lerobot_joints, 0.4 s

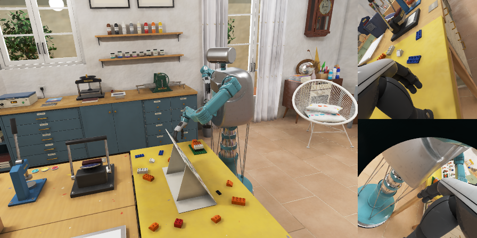R joints -54 41 89 136 129 -115 -74, 102 -398 291, 1 0 -100, 0 100 0, 96, tips 15 -12 123, 21 106 124, 4 106 125. L joints 61 30 -91 108 25 -103 122, 438 162 52, 0 0 -100, -73 -68 0, 44, tips 15 -17 124, 21 -76 125, 4 -76 125. Torso joints 336. Base. Camera 520 1729 756, -5 -94 -33, -100 7 -5
{"right_j1.pos": -53.9, "right_j2.pos": 40.7, "right_j3.pos": 89.1, "right_j4.pos": 136.2, "right_j5.pos": 129.1, "right_j6.pos": -115.0, "right_j7.pos": -74.1, "right_grip.pos": 100, "right_thumb_x.pos": 15.1, "right_thumb_y.pos": -12.0, "right_thumb_z.pos": 123.1, "right_index_x.pos": 21.2, "right_index_y.pos": 105.7, "right_index_z.pos": 124.2, "right_middle_x.pos": 4.1, "right_middle_y.pos": 106.2, "right_middle_z.pos": 125.3, "left_j1.pos": 61.5, "left_j2.pos": 30.3, "left_j3.pos": -90.9, "left_j4.pos": 108.4, "left_j5.pos": 24.8, "left_j6.pos": -103.3, "left_j7.pos": 121.9, "left_grip.pos": 46, "left_thumb_x.pos": 14.6, "left_thumb_y.pos": -17.1, "left_thumb_z.pos": 124.1, "left_index_x.pos": 21.2, "left_index_y.pos": -76.5, "left_index_z.pos": 125.4, "left_middle_x.pos": 4.3, "left_middle_y.pos": -76.1, "left_middle_z.pos": 124.7, "t1.pos": 336.2, "forward.pos": 0.0, "left.pos": 0.0, "turn_left.pos": 0.0}

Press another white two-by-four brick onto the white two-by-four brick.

{"right_j1.pos": -53.9, "right_j2.pos": 40.6, "right_j3.pos": 89.3, "right_j4.pos": 136.4, "right_j5.pos": 129.2, "right_j6.pos": -115.0, "right_j7.pos": -73.9, "right_grip.pos": 100, "right_thumb_x.pos": 15.0, "right_thumb_y.pos": -11.9, "right_thumb_z.pos": 123.1, "right_index_x.pos": 21.2, "right_index_y.pos": 105.6, "right_index_z.pos": 124.3, "right_middle_x.pos": 4.0, "right_middle_y.pos": 106.2, "right_middle_z.pos": 125.3, "left_j1.pos": 61.5, "left_j2.pos": 30.4, "left_j3.pos": -90.9, "left_j4.pos": 108.5, "left_j5.pos": 24.8, "left_j6.pos": -103.2, "left_j7.pos": 121.9, "left_grip.pos": 46, "left_thumb_x.pos": 14.7, "left_thumb_y.pos": -17.5, "left_thumb_z.pos": 124.1, "left_index_x.pos": 21.1, "left_index_y.pos": -75.9, "left_index_z.pos": 125.4, "left_middle_x.pos": 4.4, "left_middle_y.pos": -75.5, "left_middle_z.pos": 124.7, "t1.pos": 336.2, "forward.pos": 42.2, "left.pos": -54.8, "turn_left.pos": 5.0}
